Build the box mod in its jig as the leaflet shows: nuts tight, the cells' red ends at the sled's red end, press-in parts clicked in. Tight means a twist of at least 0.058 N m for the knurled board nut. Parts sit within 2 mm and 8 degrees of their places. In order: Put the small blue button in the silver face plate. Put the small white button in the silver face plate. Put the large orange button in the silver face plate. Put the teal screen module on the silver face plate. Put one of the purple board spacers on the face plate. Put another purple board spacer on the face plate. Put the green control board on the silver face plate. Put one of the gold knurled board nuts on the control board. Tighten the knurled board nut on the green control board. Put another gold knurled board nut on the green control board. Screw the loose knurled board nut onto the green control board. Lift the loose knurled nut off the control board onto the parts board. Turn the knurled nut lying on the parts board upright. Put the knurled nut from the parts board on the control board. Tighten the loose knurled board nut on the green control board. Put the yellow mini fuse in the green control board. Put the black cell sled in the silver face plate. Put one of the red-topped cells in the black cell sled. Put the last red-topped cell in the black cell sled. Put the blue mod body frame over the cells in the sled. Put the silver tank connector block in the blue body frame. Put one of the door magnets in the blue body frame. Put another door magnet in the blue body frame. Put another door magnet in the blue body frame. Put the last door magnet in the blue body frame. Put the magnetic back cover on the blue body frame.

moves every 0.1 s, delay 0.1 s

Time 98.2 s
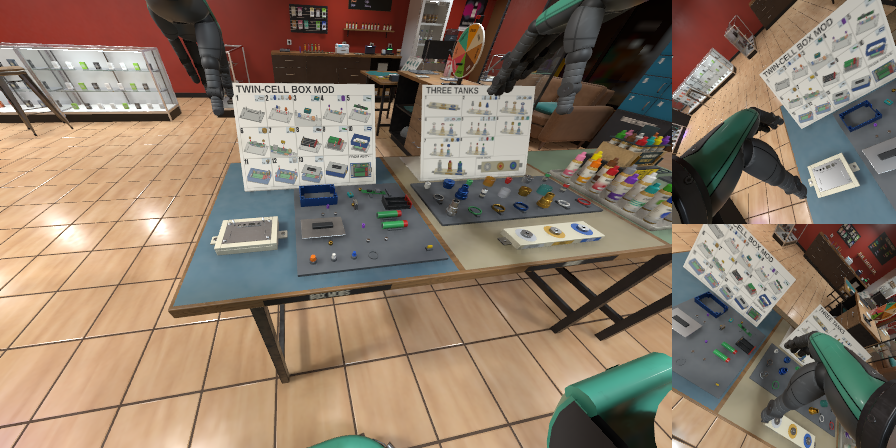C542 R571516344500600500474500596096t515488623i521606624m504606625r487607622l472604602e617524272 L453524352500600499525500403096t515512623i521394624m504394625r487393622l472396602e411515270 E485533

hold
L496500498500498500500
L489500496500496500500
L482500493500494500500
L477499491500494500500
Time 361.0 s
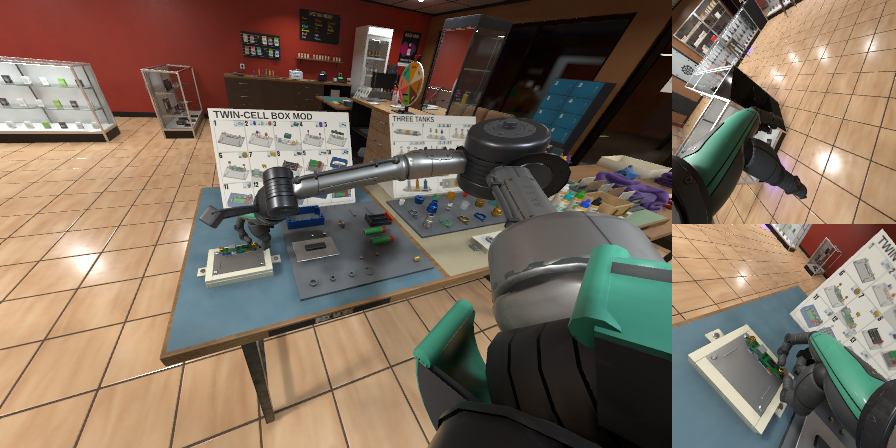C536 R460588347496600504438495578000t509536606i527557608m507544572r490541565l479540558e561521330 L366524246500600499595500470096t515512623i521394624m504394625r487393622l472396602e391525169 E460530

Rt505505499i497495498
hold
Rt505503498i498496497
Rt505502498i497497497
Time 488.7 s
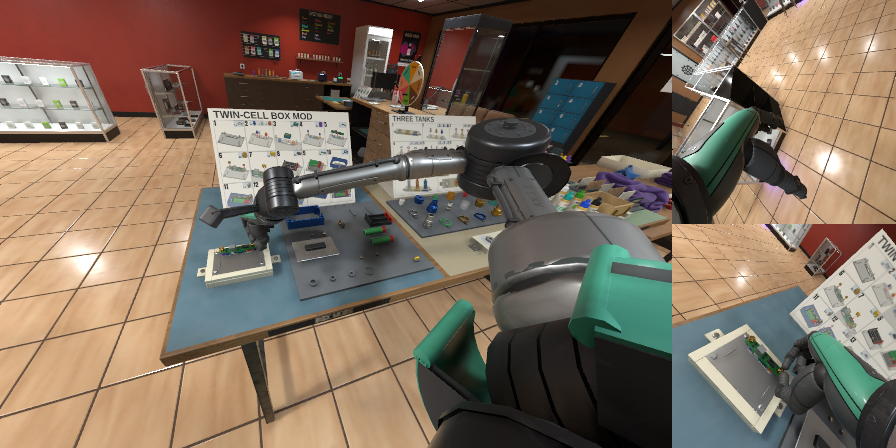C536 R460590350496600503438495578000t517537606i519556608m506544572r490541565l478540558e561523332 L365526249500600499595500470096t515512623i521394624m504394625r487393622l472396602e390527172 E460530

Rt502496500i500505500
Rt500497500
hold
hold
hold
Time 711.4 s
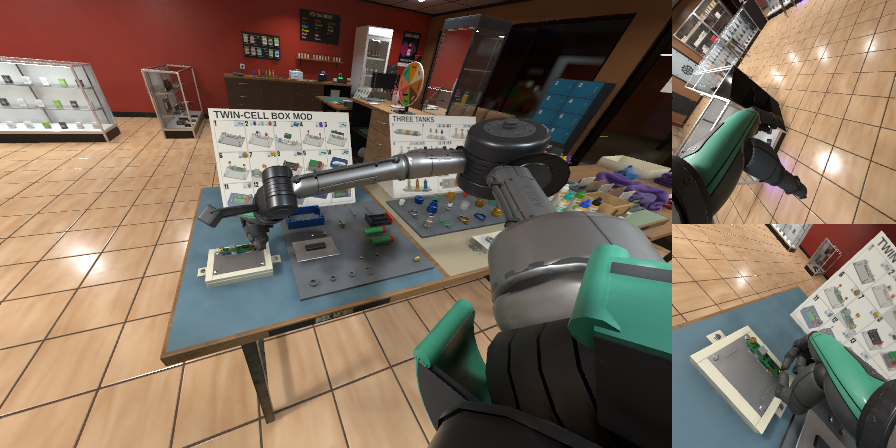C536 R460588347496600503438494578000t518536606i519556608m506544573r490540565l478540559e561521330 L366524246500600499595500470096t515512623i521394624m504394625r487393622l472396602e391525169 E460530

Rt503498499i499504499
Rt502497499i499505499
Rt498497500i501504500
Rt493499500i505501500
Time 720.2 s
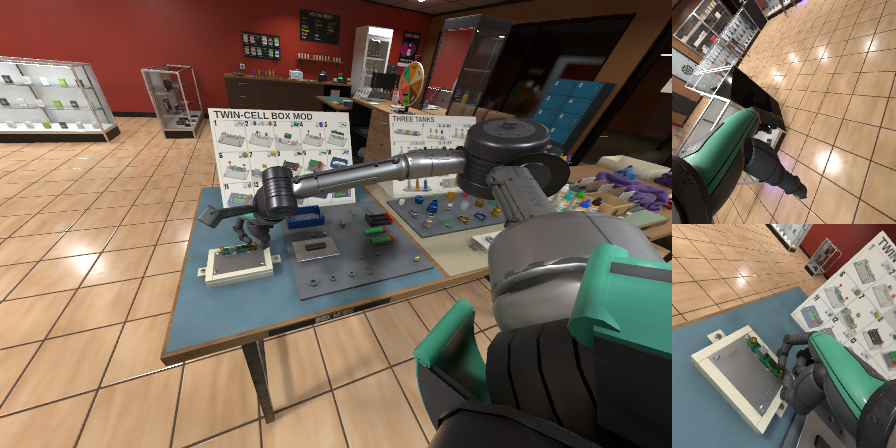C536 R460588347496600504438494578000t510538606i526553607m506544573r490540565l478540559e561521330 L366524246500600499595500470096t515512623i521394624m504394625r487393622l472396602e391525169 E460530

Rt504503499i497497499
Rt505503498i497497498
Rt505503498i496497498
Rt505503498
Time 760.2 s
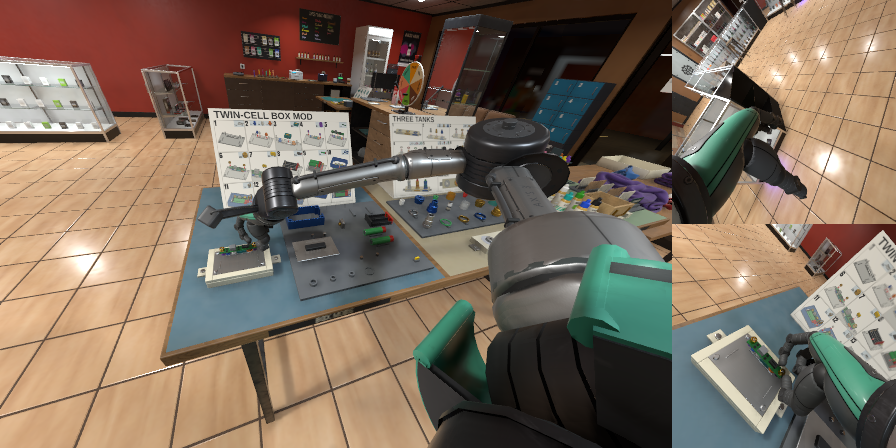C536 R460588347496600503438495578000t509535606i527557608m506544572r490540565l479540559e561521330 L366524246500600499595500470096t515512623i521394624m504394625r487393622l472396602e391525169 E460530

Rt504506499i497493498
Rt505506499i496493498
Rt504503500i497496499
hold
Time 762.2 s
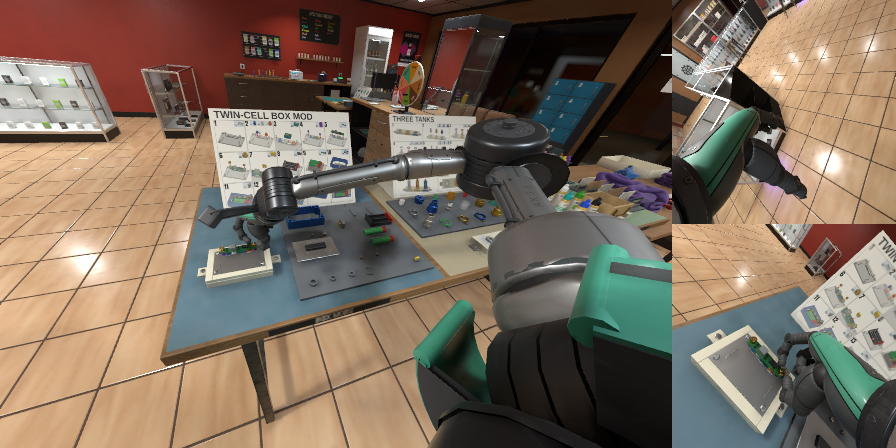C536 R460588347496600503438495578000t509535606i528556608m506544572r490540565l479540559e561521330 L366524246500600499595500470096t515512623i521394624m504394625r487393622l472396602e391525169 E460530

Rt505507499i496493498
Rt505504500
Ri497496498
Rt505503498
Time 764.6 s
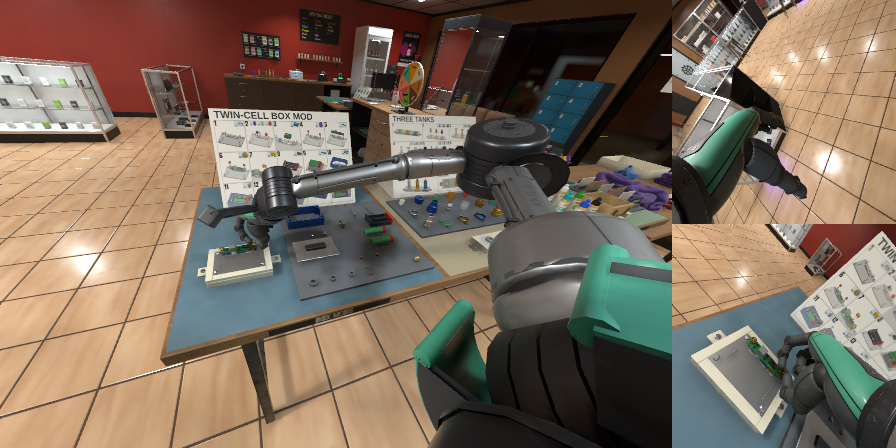C536 R460588347495600504438494578000t511538606i525554608m506544572r490540565l479540559e561521330 L366524246500600499595500470096t515512623i521394624m504394625r487393622l472396602e391525169 E460530

Rt506503498
Rt506503498i496497497
Rt505504498
Rt505504498i498496498
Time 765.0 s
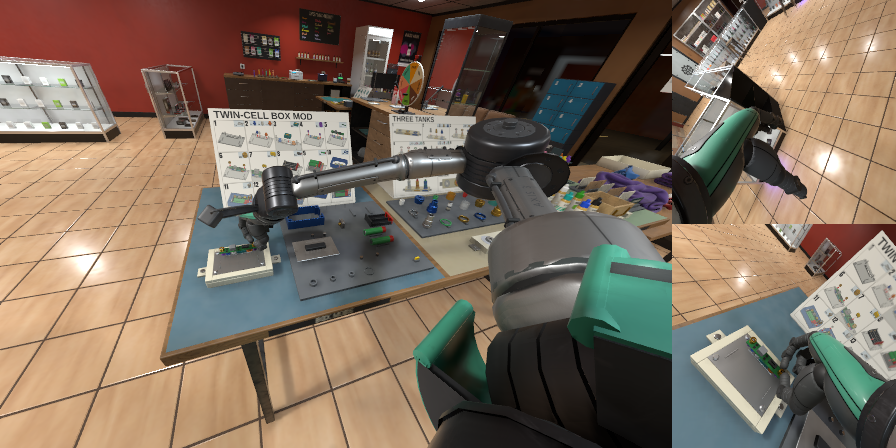C536 R460588347495600503438494578000t515536606i521555608m506544572r490540565l479540559e561521330 L365524246500600499595500470096t515512623i521394624m504394625r487393622l472396602e391525169 E460530

hold
Rt503499500i498500500
Rt503498499i499502499
Rt503497499i499505500
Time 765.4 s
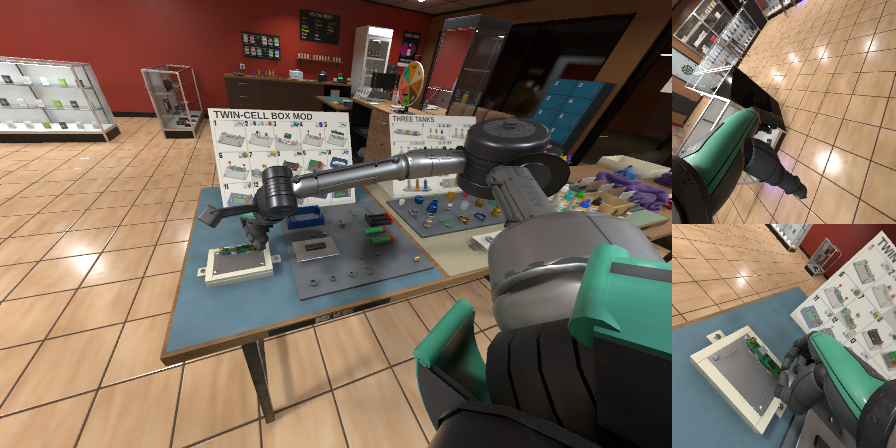C536 R460588347495600503438495578000t519535606i519556608m506544572r490540565l479540559e561521330 L365524246500600499595500470096t515512623i521394624m504394625r487393622l472396602e391525169 E460530

Rt500498500i500504500
Rt496499500i504502500
Rt491501500i507499500
Rt489502500i508497500
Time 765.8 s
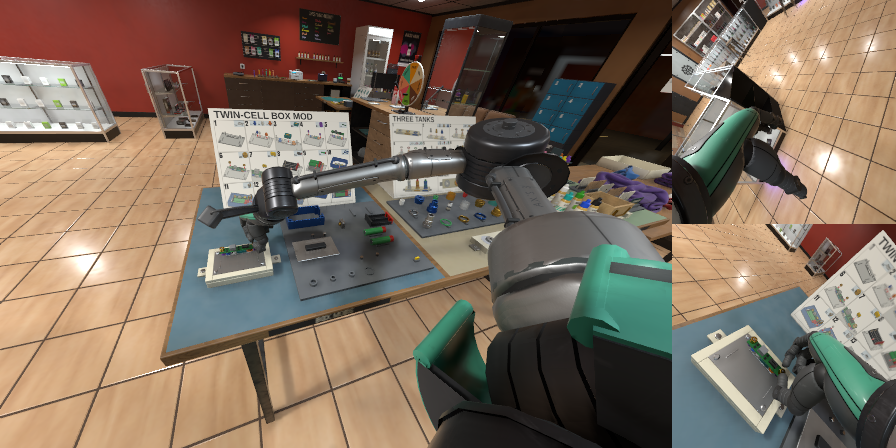C536 R460588347496600503438495578003t516534605i522560608m506544572r490540565l479540559e561521330 L366524246500600499595500470096t515512623i521394624m504394625r487393622l472396602e391525169 E460530

Rt493502500i505496500
Rt499504500i501495499
Rt503506499i497494498
Rt505506499i496493498
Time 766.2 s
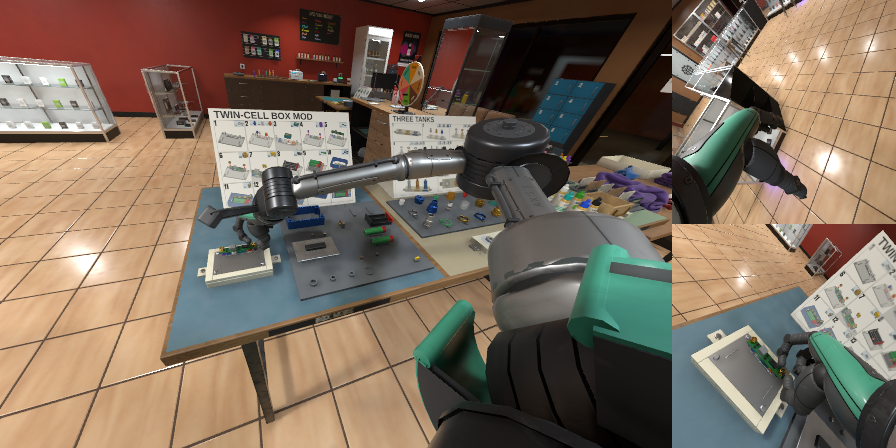C536 R460588347496600503438495578000t509537605i527555607m506544572r490540565l479540559e561521330 L366524246500600499595500470096t515512623i521394624m504394625r487393622l472396602e391525169 E460530

Ri497496499
Rt504503499
Rt505503498i497497498
Rt506503498i497497498
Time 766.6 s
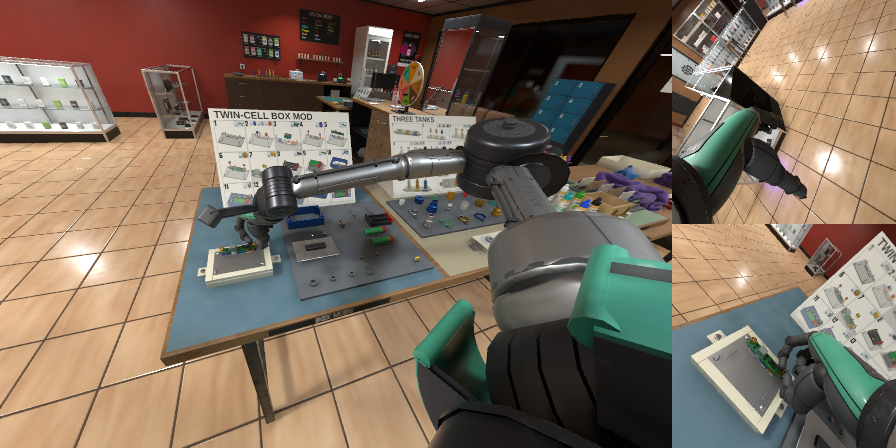C536 R460588347495600504438494578000t511538606i525554608m506544572r490540565l479540559e561521330 L365524246500600499595500470096t515512623i521394624m504394625r487393622l472396602e391525169 E460530

Rt506503498i496497498
Rt506503497
Rt506504497i497496497
hold
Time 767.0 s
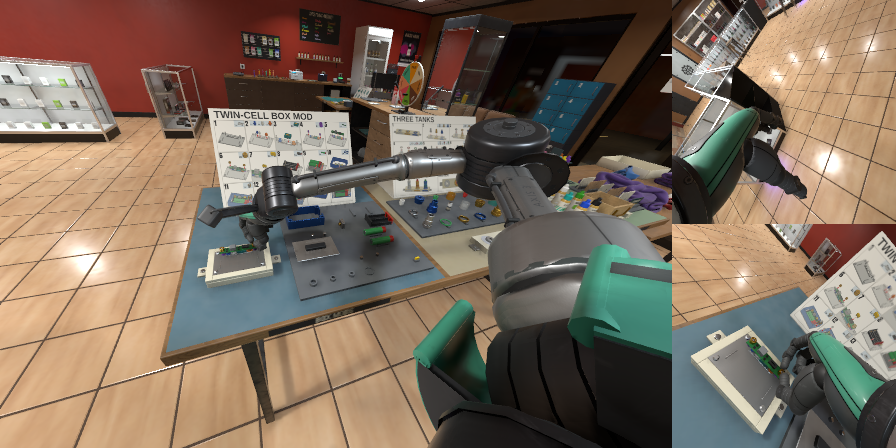C536 R460588347496600504438494578000t517536606i520555608m506544572r490540565l479540559e561521330 L365524246500600499595500470096t515512623i521394624m504394625r487393622l472396602e391525169 E460530

Rt503505498i499496498
Rt501499500i499501500
Rt502498500i499504500
Rt501497500i499505500
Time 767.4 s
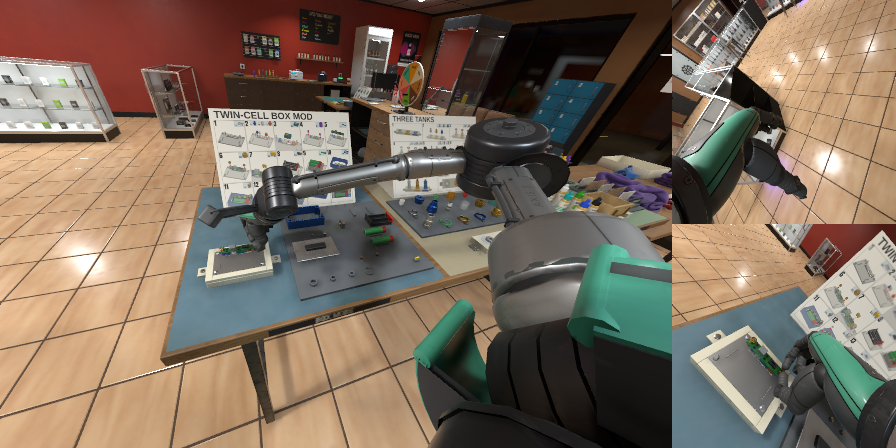C536 R460588347496600503438495578000t519536606i519557608m506544572r490540565l479540559e561521330 L365524246500600499595500470096t515512623i521394624m504394625r487393622l472396602e391525169 E460530

Rt498498500i502504500
Rt493499500i506500500
Rt490501500i509497500
Rt491502500i507496500
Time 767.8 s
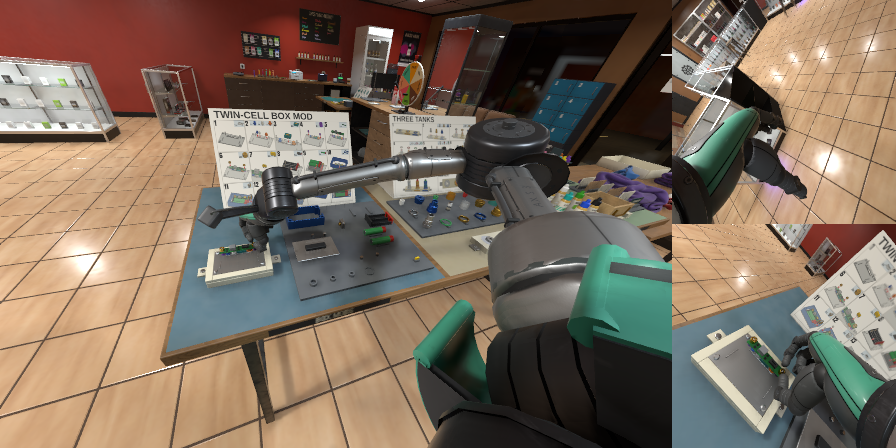C536 R460588347496600503438495578004t515534606i523560608m506544572r490540565l479540559e561521330 L366524246500600499595500470096t515512623i521394624m504394625r487393622l472396602e391525169 E460530

Rt496503500i502496500
Rt501505499i498494498
Rt505507499i496493498
Rt505505499
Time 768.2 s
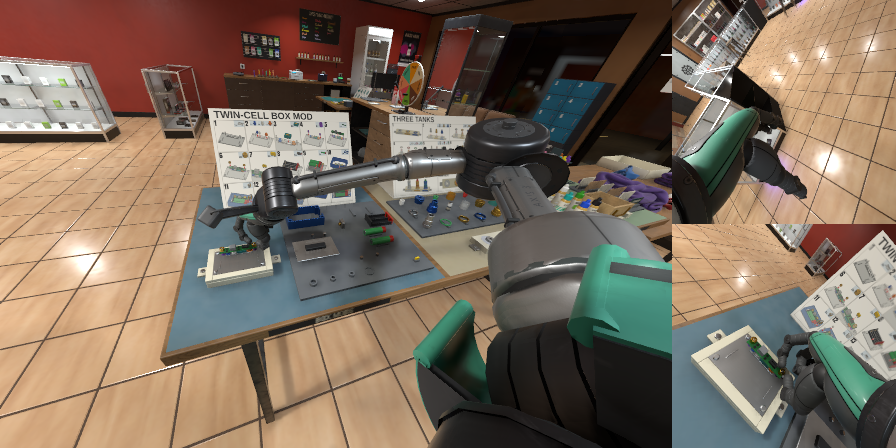C536 R460588347496600503438494578000t510538606i526553607m506544572r490540565l479540559e561521330 L366524246500600499595500470096t515512623i521394624m504394625r487393622l472396602e391525169 E460530

hold
Rt505503498i497497498
Rt505503498
Rt505503498i496497498
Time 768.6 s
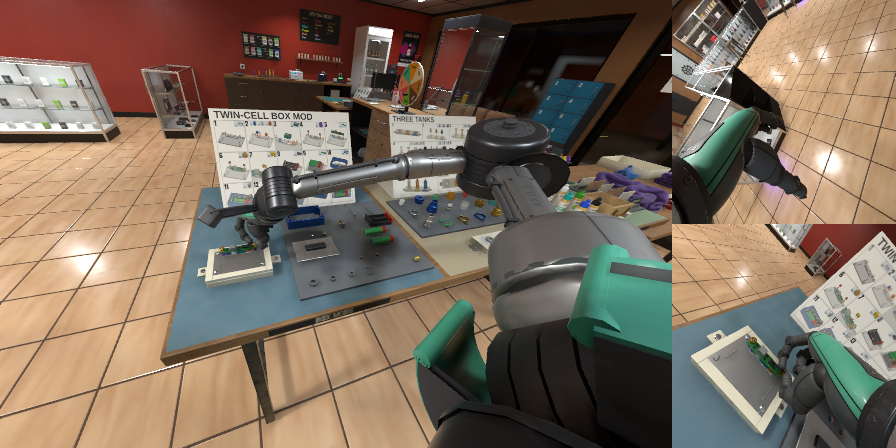C536 R460588347495600504438494578000t512537606i524554608m506544572r490540565l479540559e561521330 L365524246500600499595500470096t515512623i521394624m504394625r487393622l472396602e391525169 E460530

Rt506503497
Ri497496497
Rt506504497i498496497
hold
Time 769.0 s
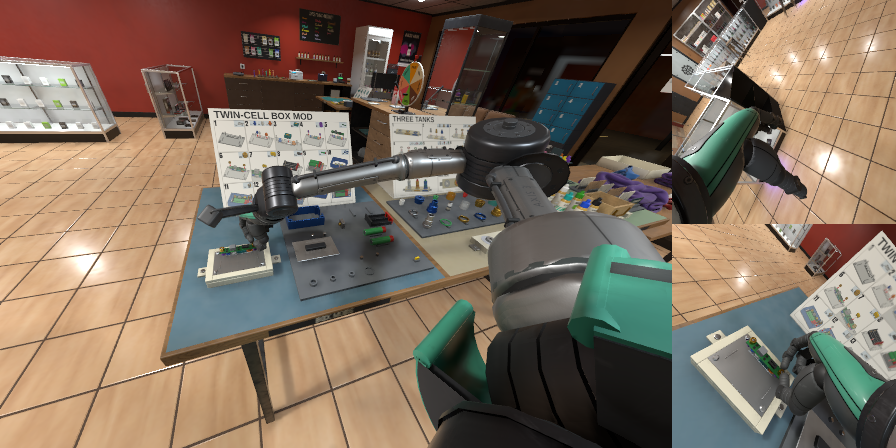C536 R460588347496600504438494578000t516536606i520555608m506544572r490540565l479540559e561521330 L365524246500600499595500470096t515512623i521394624m504394625r487393622l472396602e391525169 E460530

Rt503500500i499500500
Rt502499500i499503500
Rt502497500i499505500
Rt499497500i501504500
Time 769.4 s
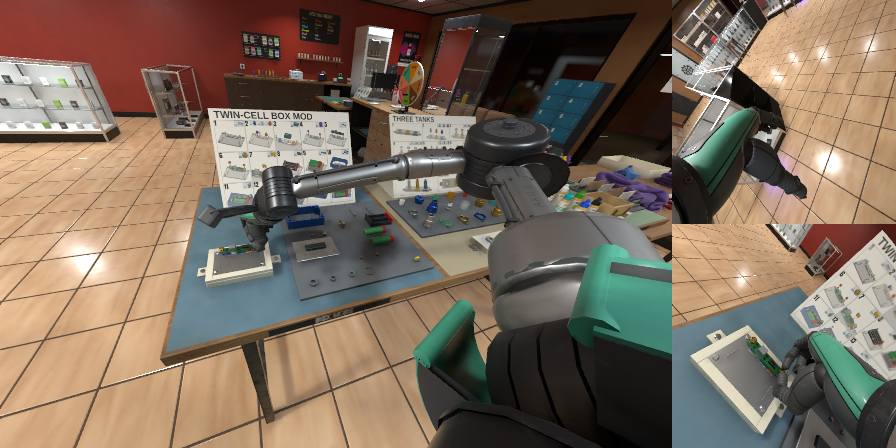C536 R460588347496600503438495578000t520535606i519557608m506544572r490540565l479540559e561521330 L365524246500600499595500470096t515512623i521394624m504394625r487393622l472396602e391525169 E460530

Rt494499500i504502500
Rt490501500i508498500
Rt490502500i508497500
Rt494503500i504496500
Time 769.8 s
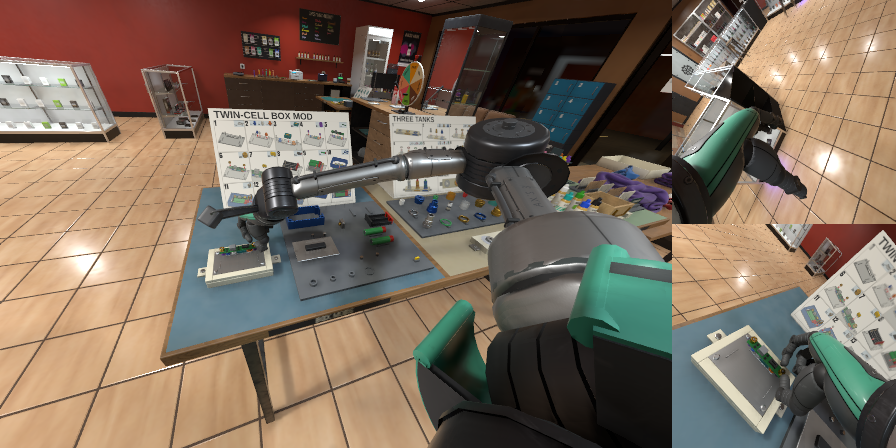C536 R460588347496600503438495578002t511534606i526558608m506544572r490540565l479540559e561521330 L366524246500600499595500470096t515512623i521394624m504394625r487393622l472396602e391525169 E460530

Rt500504499i500495499
Rt504506499i497493498
Rt505506499i496493498
Rt504503500i497496499
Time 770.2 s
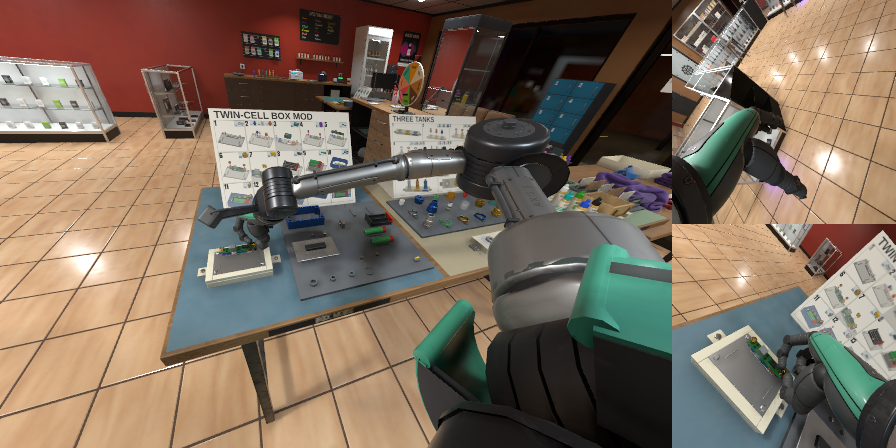C536 R460588347496600503438494578000t511538605i526553607m506544572r490540565l479540559e561521330 L366524246500600499595500470096t515512623i521394624m504394625r487393622l472396602e391525169 E460530

Rt504503499
Rt505503498i497497497
Rt505503498i496497497
Rt505503497
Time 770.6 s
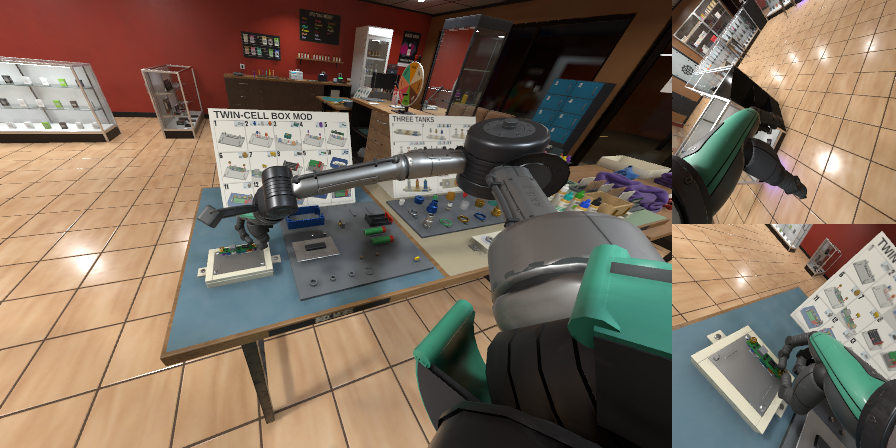C536 R460588347496600504438494578000t513537606i524554608m506544572r490540565l479540559e561521330 L365524246500600499595500470096t515512623i521394624m504394625r487393622l472396602e391525169 E460530

Rt505504498i496496498
Rt505504498
Rt505505498
Ri500496498
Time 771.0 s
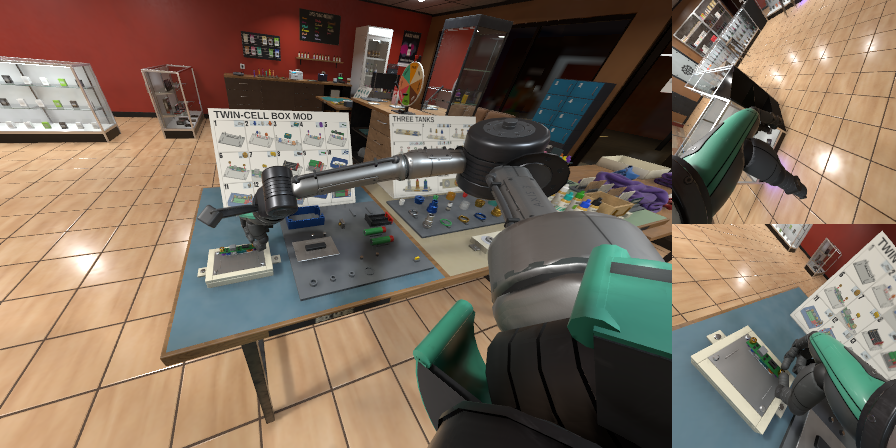C536 R460588347496600504438494578000t517536606i519555608m506544572r490540565l479540559e561521330 L366524246500600499595500470096t515512623i521394624m504394625r487393622l472396602e391525169 E460530

Rt502499499i499502499
Rt502497499i499505499
Rt501497499
Rt497498500i503503500
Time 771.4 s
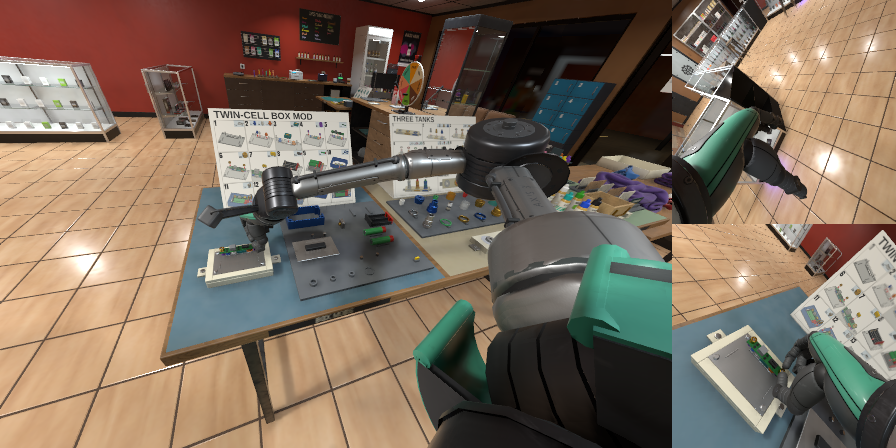C536 R460588347496600503438495578003t520534605i518559607m506544572r490540565l479540559e561521330 L365524246500600499595500470096t515512623i521394624m504394625r487393622l472396602e391525169 E460530

Rt492500500i507499500
Rt489502500i509497500
Ri506496500
Rt497503500i501495500
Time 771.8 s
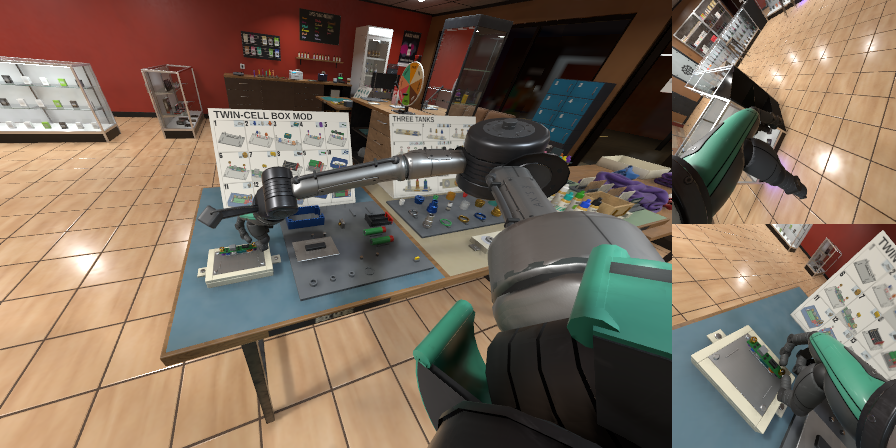C536 R460588347496600503438495578002t510535605i526558607m506544572r490540565l479540559e561521330 L366524246500600499595500470096t515512623i521394624m504394625r487393622l472396602e391525169 E460530

Rt503505500i498494499
Rt505507499i496493498
Rt505505499
hold
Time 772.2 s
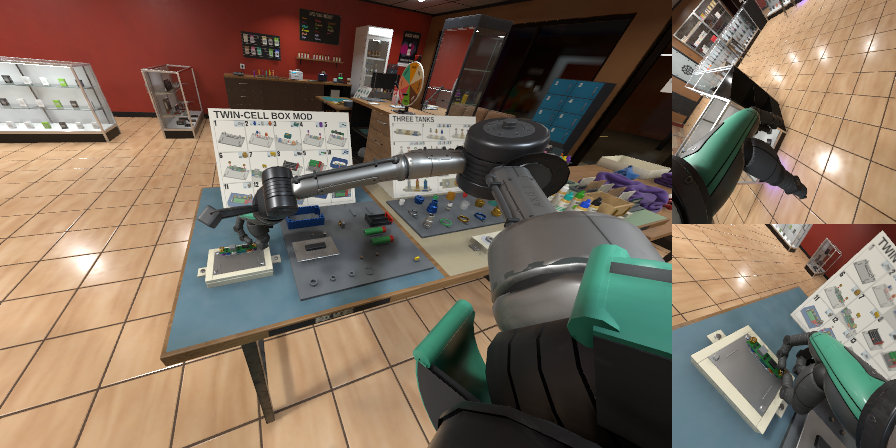C536 R460588347496600504438494578000t511538606i526553608m506544572r490540565l479540559e561521330 L366524246500600499595500470096t515512623i521394624m504394625r487393622l472396602e391525169 E460530

Rt505503499i497497498
Rt505503498i496497497
Rt506503498
Ri496497497
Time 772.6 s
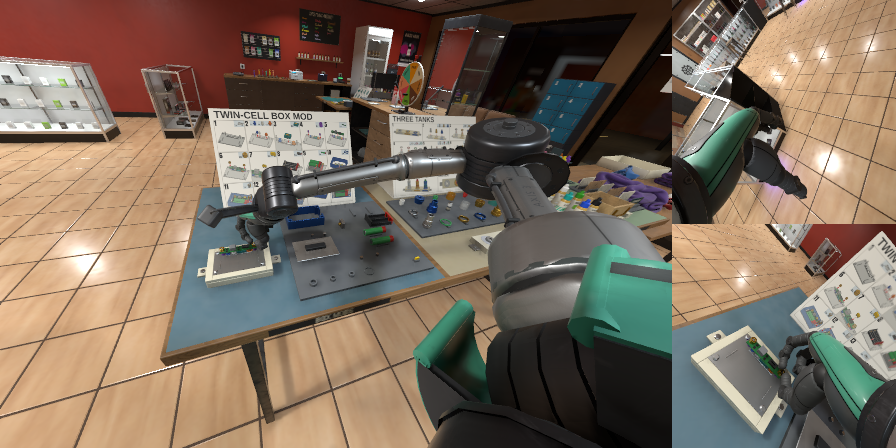C536 R460588347496600504438494578000t513537606i524555608m506544572r490540565l479540559e561521330 L365524246500600499595500470096t515512623i521394624m504394625r487393622l472396602e391525169 E460530

Rt506504498
Ri497496498
hold
Rt502499500i499500500
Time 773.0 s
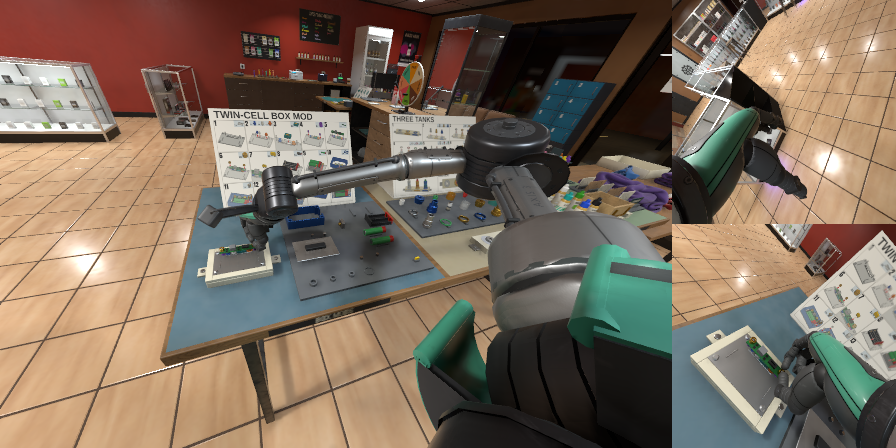C536 R460588347496600503438494578000t518536606i519556608m506544572r490540565l479540559e561521330 L366524246500600499595500470096t515512623i521394624m504394625r487393622l472396602e391525169 E460530

Rt502498499i500503500
Rt502497499i500504499
Rt498497500i501504500
Rt493499500i505501500
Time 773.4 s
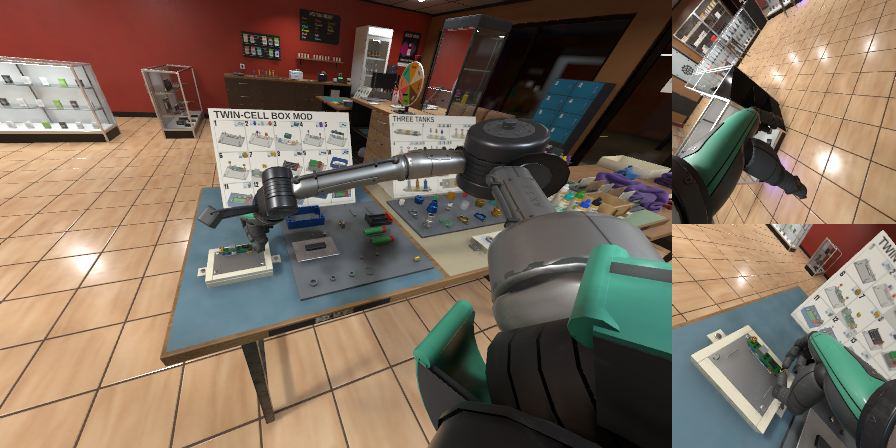C536 R460588347496600503438495578003t520534605i519559607m506544572r490540565l479540559e561521330 L365524246500600499595500470096t515512623i521394624m504394625r487393622l472396602e391525169 E460530

Rt490501500i508498500
Rt490502500i507497500
Rt495503500i503496500
Rt501505499i500495499
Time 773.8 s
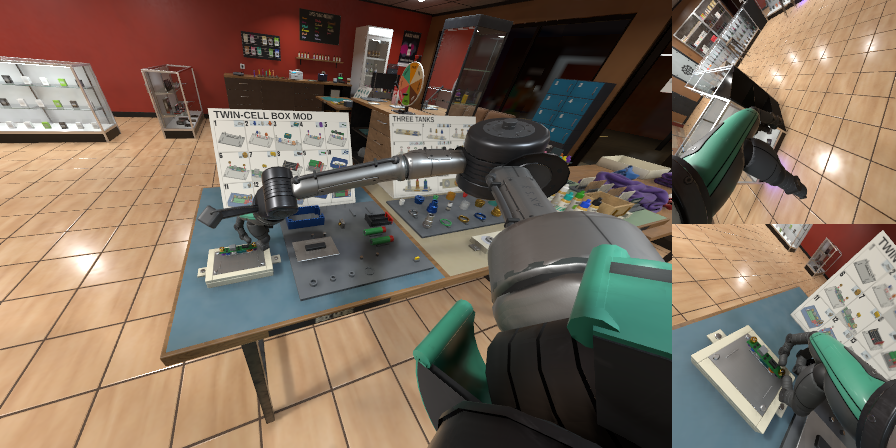C536 R460588347496600503438495578000t508535606i527557608m506544572r490540565l479540559e561521330 L365524246500600499595500470096t515512623i521394624m504394625r487393622l472396602e391525169 E460530

Rt505506499i497493498
Rt505505499i496494498
Rt504503500
Rt504503499
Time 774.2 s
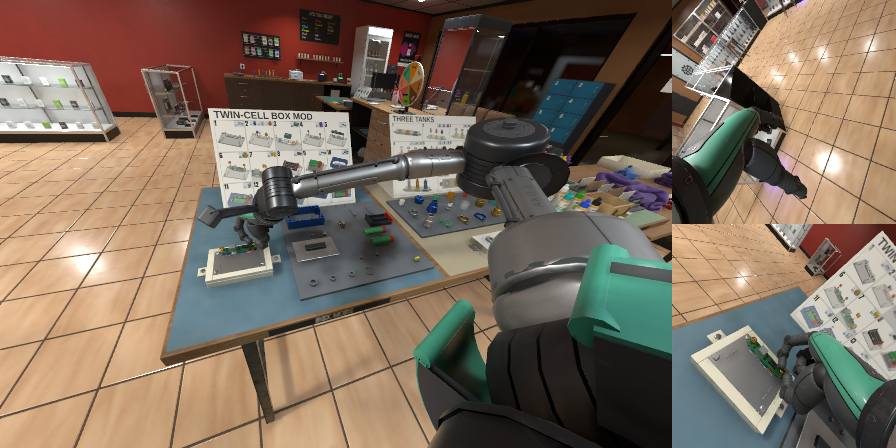C536 R460588347495600504438494578000t511538606i525554608m506544572r490540565l479540559e561521330 L366524246500600499595500470096t515512623i521394624m504394625r487393622l472396602e391525169 E460530

Rt505503498i497496497
Rt505503498i496496497
Rt505503498
Rt506504498i497496498
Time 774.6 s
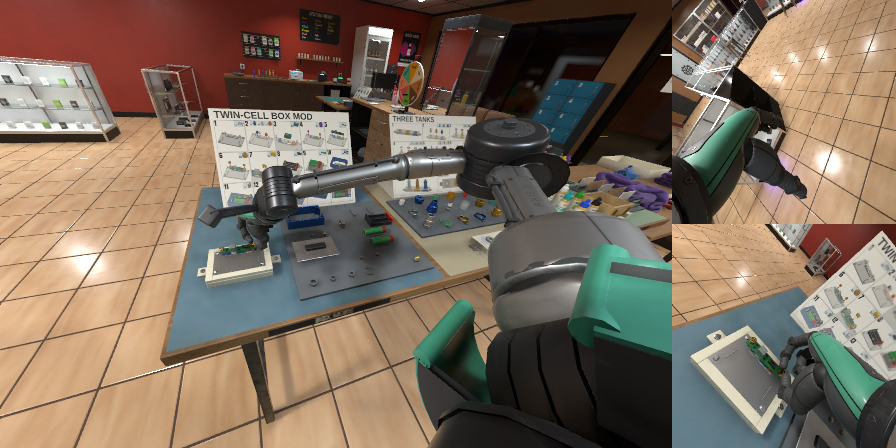C536 R460588347495600503438494578000t513537606i522555608m506544572r490540565l479540559e561521330 L365524246500600499595500470096t515512623i521394624m504394625r487393622l472396602e391525169 E460530

Ri498496498
Rt506505498
Rt503500499i499500499
Rt502499499i499502500
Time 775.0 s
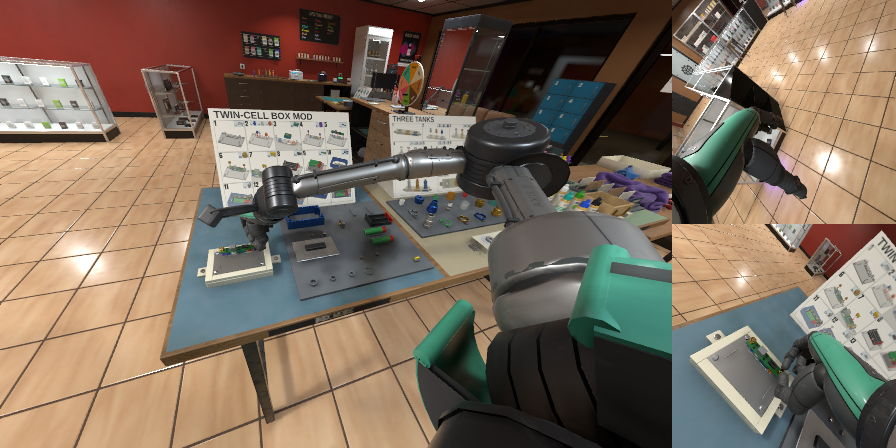C536 R460588347496600504438494578000t518536606i519555608m506544572r490540565l479540559e561521330 L366524246500600499595500470096t515512623i521394624m504394625r487393622l472396602e391525169 E460530

Rt502497499i499505500
Rt500497500i500504500
Rt496498500i504502500
Rt491501500i507499500
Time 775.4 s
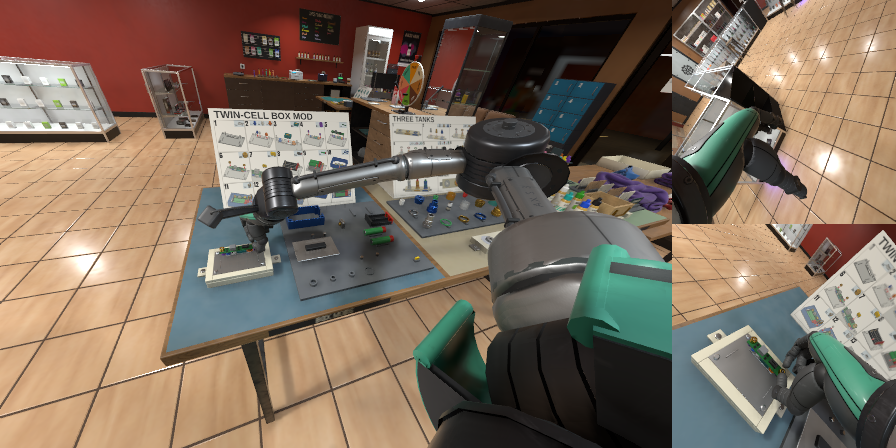C536 R460588347496600503438495578004t518533606i519560608m506544572r490540565l479540559e561521330 L366524246500600499595500470096t515512623i521394624m504394625r487393622l472396602e391525169 E460530

Rt490502500i509497500
Rt493503500i505496500
Rt499504500i501495499
Rt503506499i497494498
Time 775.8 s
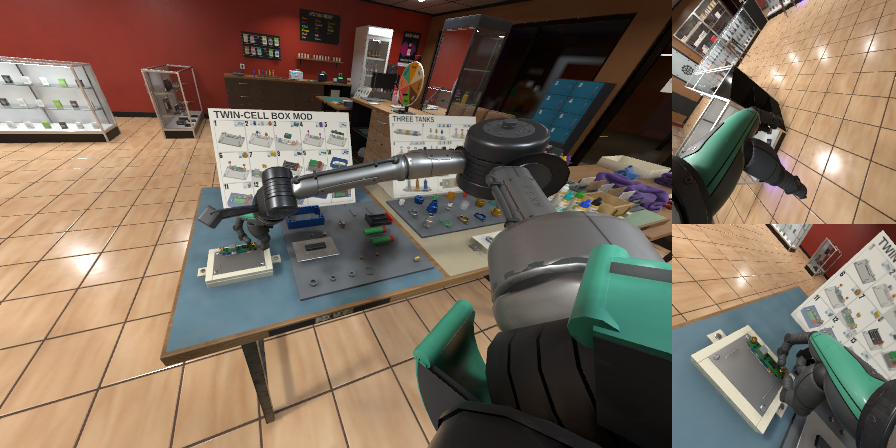C536 R460588347496600503438495578000t509536606i527555608m506544572r490540565l479540559e561521330 L365524246500600499595500470096t515512623i521394624m504394625r487393622l472396602e391525169 E460530

Rt505506499i496493498
Ri497496499
Rt505503499i497496498
Rt505503498i497497497
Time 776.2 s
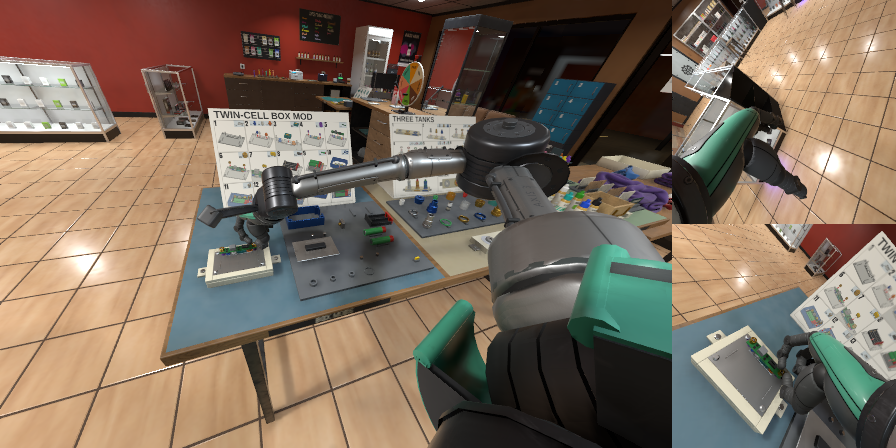C536 R460588347495600504438494578000t511538606i525554608m506544572r490540565l479540559e561521330 L366524246500600499595500470096t515512623i521394624m504394625r487393622l472396602e391525169 E460530

Rt505503498i496497497
Rt506503497
Ri496496497
Rt505504498
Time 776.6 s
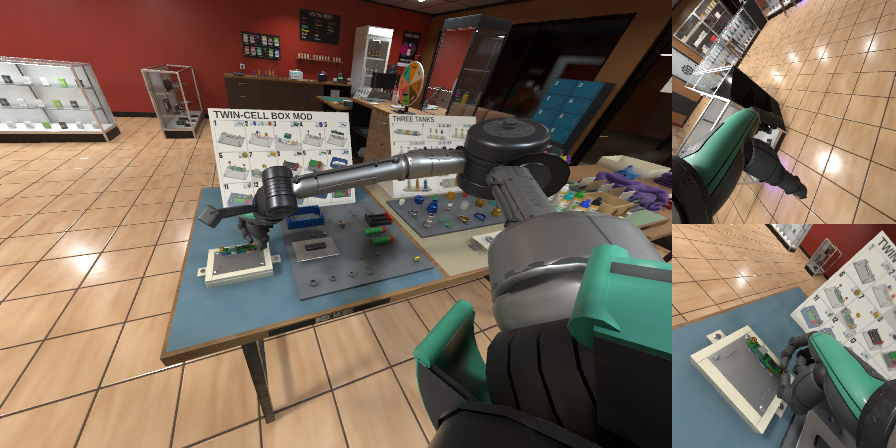C536 R460588347496600503438494578000t515536606i521555608m506544572r490540565l479540559e561521330 L365524246500600499595500470096t515512623i521394624m504394625r487393622l472396602e391525169 E460530

Rt505504498i498496498
hold
Rt503499500i499501500
Rt503498499i499504500
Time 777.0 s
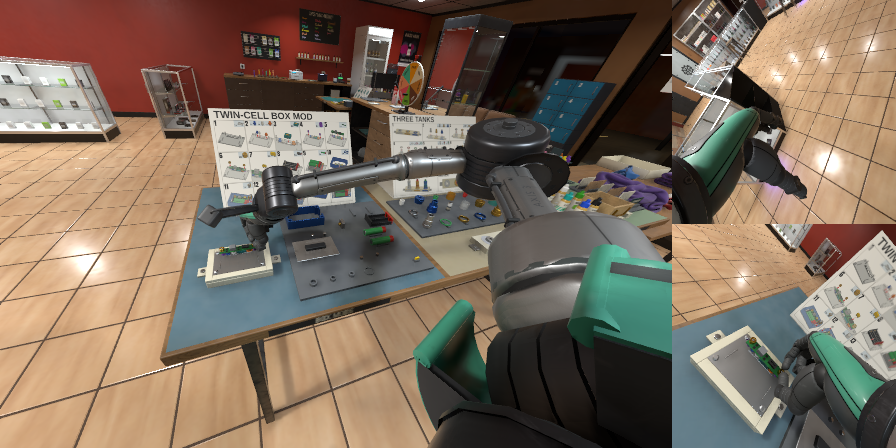C536 R460588347496600503438494578000t518536606i519556608m506544572r490540565l479540559e561521330 L366524246500600499595500470096t515512623i521394624m504394625r487393622l472396602e391525169 E460530

Rt501497500i499505500
Rt497498500i502504500
Rt493499500i506500500
Rt490501500i509497500
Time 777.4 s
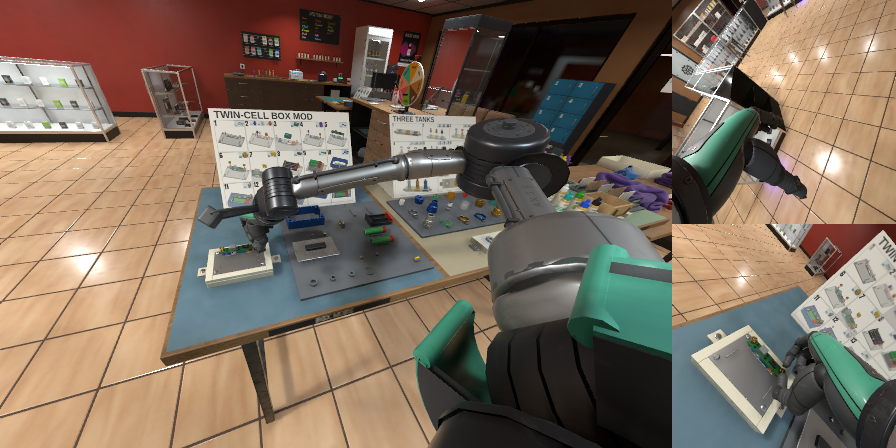C536 R460588347496600503438495578004t518533606i520560608m506544572r490540565l479540559e561521330 L366524246500600499595500470096t515512623i521394624m504394625r487393622l472396602e391525169 E460530

Rt491502500i507496500
Rt496503500i502495500
Rt501505499i498494498
Rt505507499i496493498
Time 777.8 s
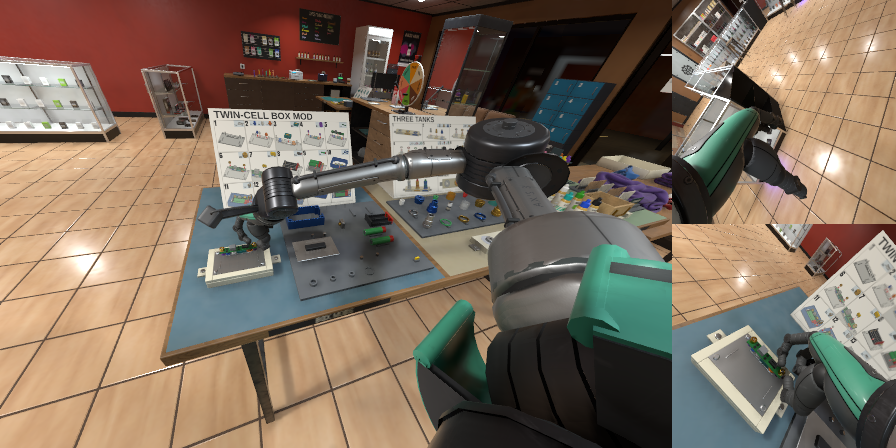C536 R460588347496600503438495578000t509537605i526554607m506544572r490540565l479540559e561521330 L365524246500600499595500470096t515512623i521394624m504394625r487393622l472396602e391525169 E460530

Rt506505499
hold
Ri497497498
Rt505503498
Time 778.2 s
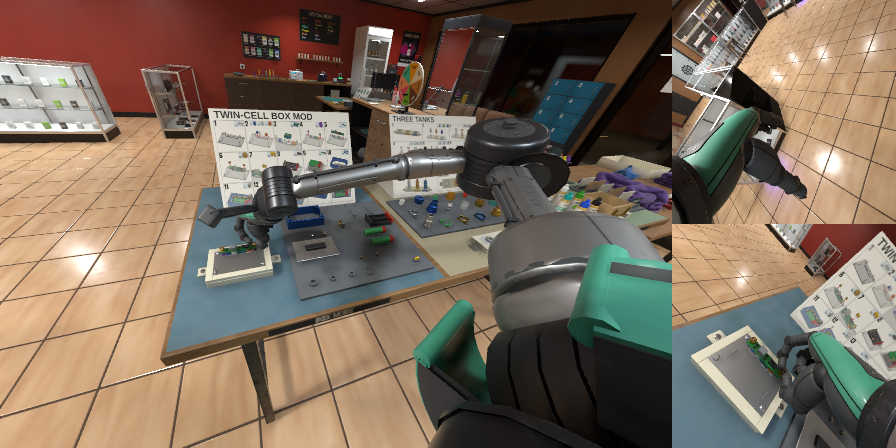C536 R460588347495600504438494578000t511538606i526553608m506544572r490540565l479540559e561521330 L366524246500600499595500470096t515512623i521394624m504394625r487393622l472396602e391525169 E460530

Rt505503498i496497498
Rt506503497i496497497
Rt506504497
Ri498496497
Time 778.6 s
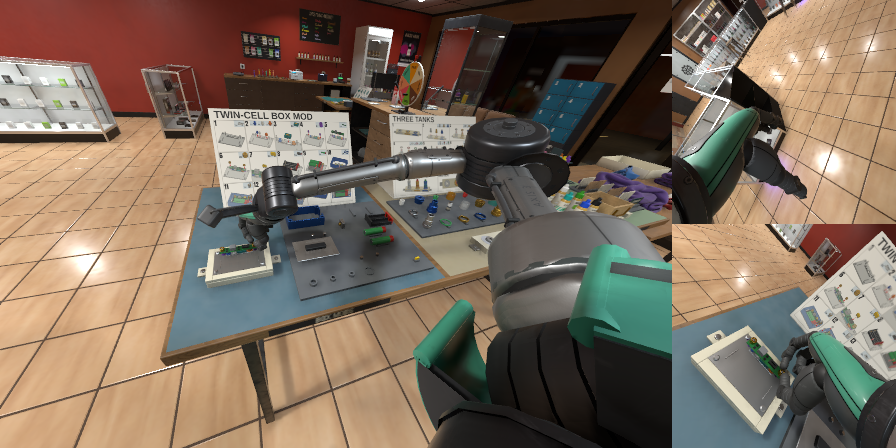C536 R460588347496600503438494578000t516536606i521555608m506544572r490540565l479540559e561521330 L365524246500600499595500470096t515512623i521394624m504394625r487393622l472396602e391525169 E460530

Rt504505498
Rt502499500i499500500
Rt502498500i499503500
Rt502497500i499505500
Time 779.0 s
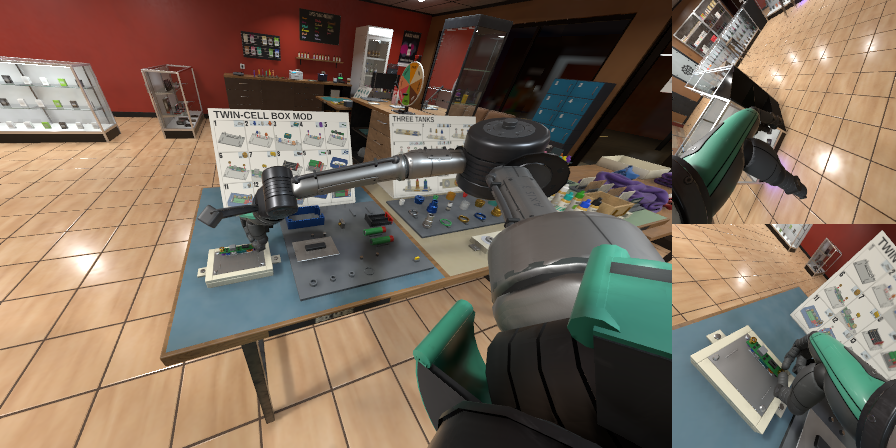C536 R460588347496600503438495578000t519535606i519556608m506544572r490540565l479540559e561521330 L365524246500600499595500470096t515512623i521394624m504394625r487393622l472396602e391525169 E460530

Rt499498500i500504500
Rt495499500i505501500
Rt490501500i508498500
Rt490502500i508497500
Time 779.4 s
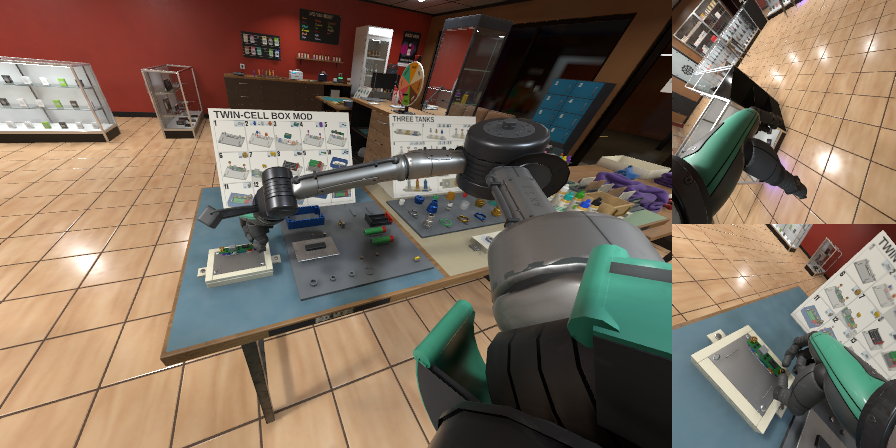C536 R460588347496600503438495578004t516534606i522560608m506544572r490540565l479540559e561521330 L366524246500600499595500470096t515512623i521394624m504394625r487393622l472396602e391525169 E460530

Rt494503500i504496500
Rt500504499i500495499
Rt504506499i497493498
Rt505506499i496493498
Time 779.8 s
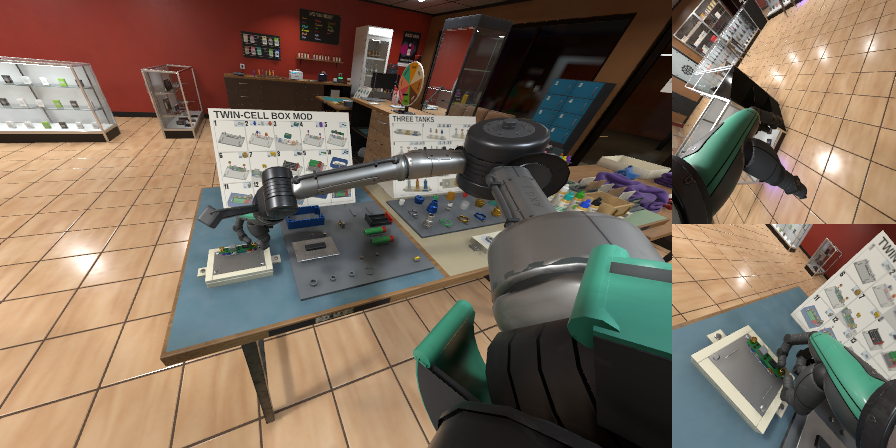C536 R460588347496600503438495578000t510537605i527554607m506544572r490540565l479540559e561521330 L366524246500600499595500470096t515512623i521394624m504394625r487393622l472396602e391525169 E460530

Rt504503500i497496499
Rt504503499
Rt505503498i497497497
Rt505503498i496497497
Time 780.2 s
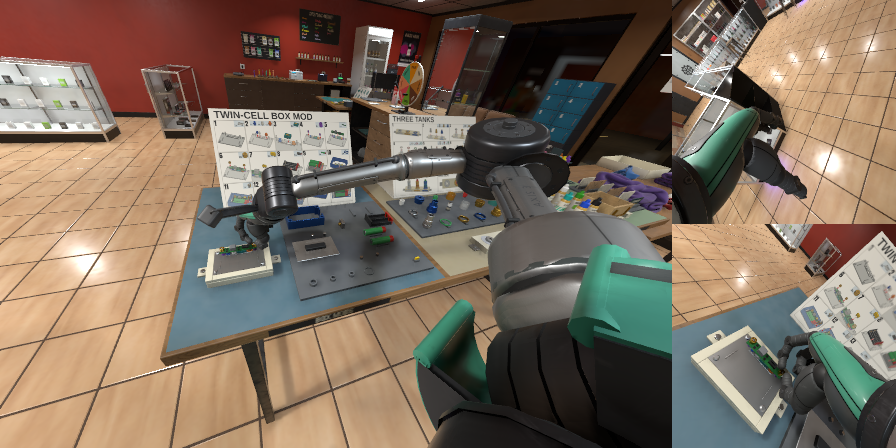C536 R460588347495600504438494578000t511538606i525553608m506544572r490540565l479540559e561521330 L365524246500600499595500470096t515512623i521394624m504394625r487393622l472396602e391525169 E460530

Rt506503498i496497497
Rt506503498i496496498
Rt506504497
hold
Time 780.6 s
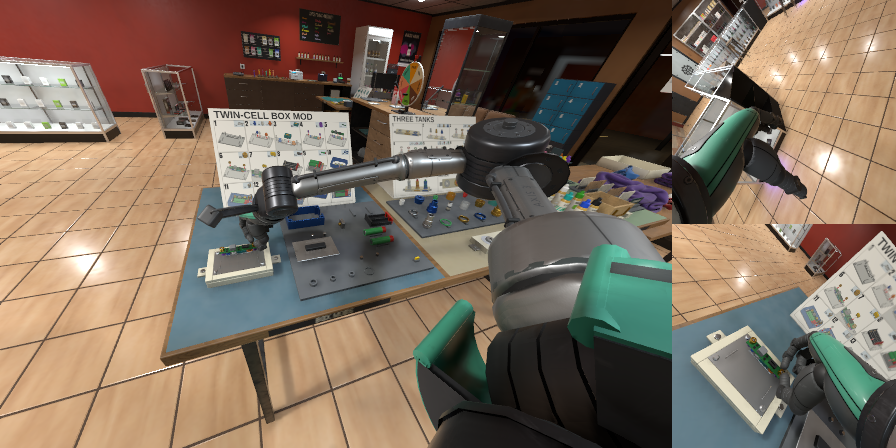C536 R460588347495600504438494578000t516536606i520555608m506544572r490540565l479540559e561521330 L365524246500600499595500470096t515512623i521394624m504394625r487393622l472396602e391525169 E460530

Rt504505497
Rt502499499i499502499
Rt502498499i499505499
Rt501497500
